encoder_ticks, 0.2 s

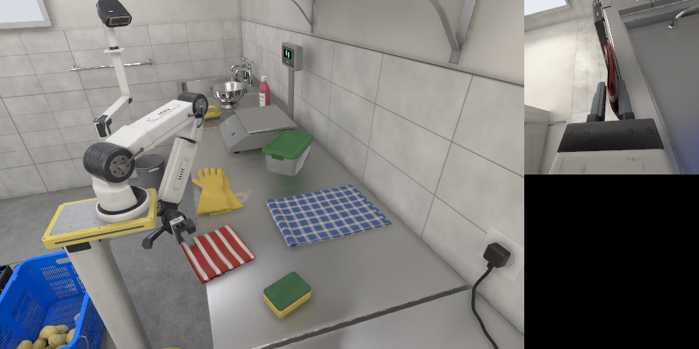R joints -43 75 144 -75 72 130, 266 -93 913, 35 -93 -9, 2 10 -99, 16. Camera 321 -734 1501, 21 83 -52, 96 -27 -4
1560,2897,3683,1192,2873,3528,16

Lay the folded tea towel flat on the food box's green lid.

1559,2896,3683,1193,2872,3528,0
